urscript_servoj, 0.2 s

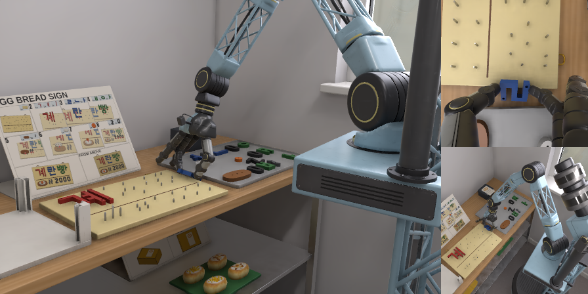R joints 30 39 26 117 7 27 -7, 639 -1 40, 5 33 -94, 99 -14 0, 56, tips 0 -41 176, 30 112 168, 0 39 178, -30 108 169. Torso joints 531. Camera -266 1140 490, 55 -80 -25, -82 -58 3
servoj([0.5285, 0.6893, 0.4540, 2.0491, 0.1155, 0.4663, -0.1251])
rq_move(160)
set_thumb([0.000, -0.041, 0.176])
set_index([0.030, 0.112, 0.168])
set_middle([0.000, 0.039, 0.178])
set_ring([-0.030, 0.108, 0.169])
set_torso([0.531])

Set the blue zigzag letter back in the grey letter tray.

servoj([0.5294, 0.6841, 0.4554, 2.0489, 0.1166, 0.4714, -0.1243])
rq_move(185)
set_thumb([0.000, -0.038, 0.175])
set_index([0.030, 0.116, 0.165])
set_middle([0.000, 0.034, 0.177])
